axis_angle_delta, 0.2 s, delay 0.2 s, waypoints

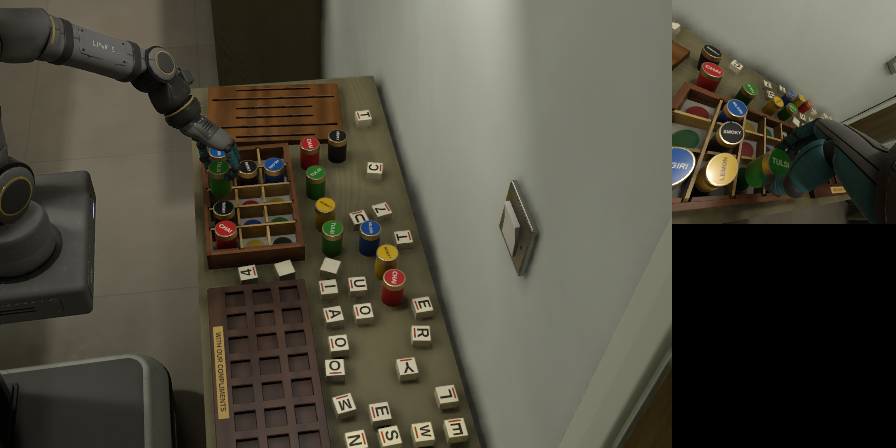R 417 84 114, 0 0 -100, 81 -59 0, 32, tips 13 16 105, 18 61 105, 3 61 105. Base. Camera 409 -987 1139, 14 66 -74, 98 -17 3

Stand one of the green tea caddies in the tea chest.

position: 0.0 -0.1 -0.5; rotation: -0.13 -0.45 -0.88 0.6; gripper: 1.8; thumb: 0.1 1.2 -0.3; index: 0.0 -0.8 -0.2; middle: 0.0 -0.4 -0.2
base: 0.0 -0.1 0.0
